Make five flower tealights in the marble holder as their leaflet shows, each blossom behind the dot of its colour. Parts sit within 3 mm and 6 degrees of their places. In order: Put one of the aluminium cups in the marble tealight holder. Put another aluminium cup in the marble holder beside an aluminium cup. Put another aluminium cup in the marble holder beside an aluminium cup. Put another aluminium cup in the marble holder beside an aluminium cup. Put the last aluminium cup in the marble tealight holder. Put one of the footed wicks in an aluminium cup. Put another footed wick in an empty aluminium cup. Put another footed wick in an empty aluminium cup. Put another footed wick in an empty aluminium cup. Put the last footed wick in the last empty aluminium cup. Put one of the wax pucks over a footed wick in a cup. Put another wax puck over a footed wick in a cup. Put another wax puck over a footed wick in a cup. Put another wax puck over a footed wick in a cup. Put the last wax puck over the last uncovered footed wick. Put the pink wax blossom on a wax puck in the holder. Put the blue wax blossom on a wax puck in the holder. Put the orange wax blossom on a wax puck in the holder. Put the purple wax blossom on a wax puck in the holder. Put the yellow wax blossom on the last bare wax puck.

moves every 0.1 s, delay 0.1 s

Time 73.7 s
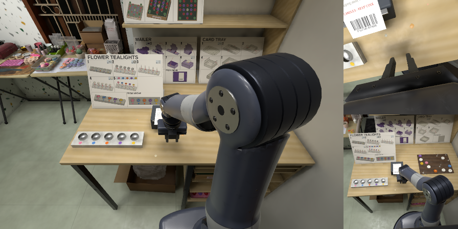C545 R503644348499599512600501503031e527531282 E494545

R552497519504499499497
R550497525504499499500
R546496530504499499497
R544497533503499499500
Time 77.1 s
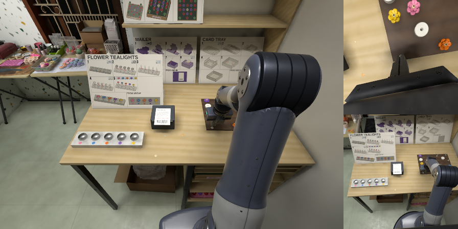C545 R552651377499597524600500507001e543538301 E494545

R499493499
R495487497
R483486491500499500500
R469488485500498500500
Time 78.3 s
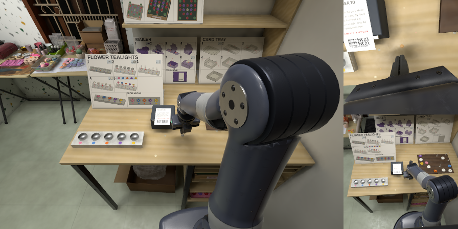C545 R510643358496597524598499519001e530531283 E494545

R448497484500496501500
R448497486500496501500
R447498489499495501500
R447498491499495501500
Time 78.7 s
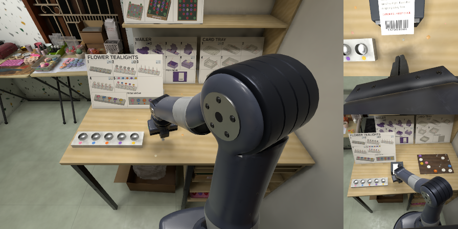C545 R487642351494597524597499525001e524531281 E494545

R446497493500496501500
R445497495500496501500
R446497498500495500500
R447497501500495500500
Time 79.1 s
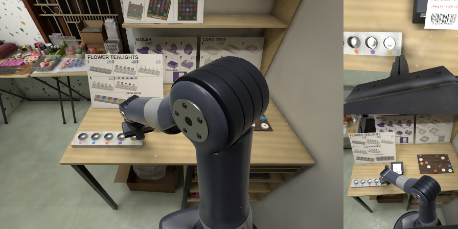C545 R463641348493597523595500531001e515534284 E494545

R447498503500496501500
R447498505500496501500
R448497507500495501500
R447497509500495501500
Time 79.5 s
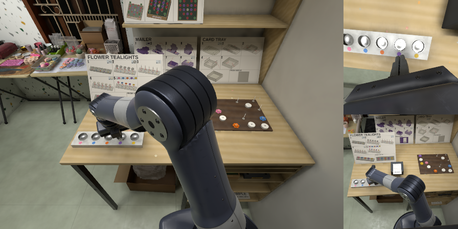C545 R440640350492597523593499538001e502539289 E494545

R447497511500496501500
R448497512500496501500
R448497512500495500500
R449498512500495500500
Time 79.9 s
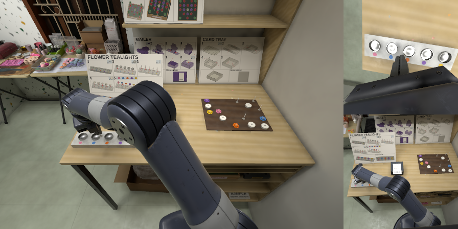C545 R416639354490597522590500544001e488550295 E494545

R452499511500496501500
R456502510501497501500
R470506507501498501500
R485509504
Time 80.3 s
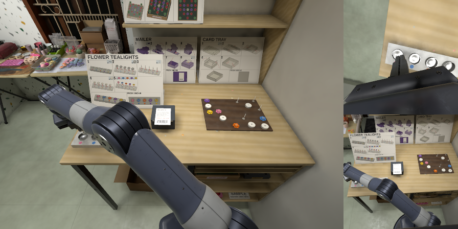C545 R396640359489597521587499549001e474567301 E494545

R495505502500499501500
hold
hold
hold
hold
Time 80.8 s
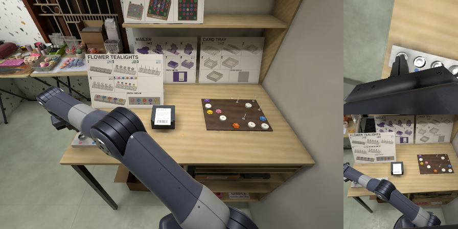C545 R393642360488597521587500550001e471572302 E494545

hold
R502498499
hold
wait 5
R502502497
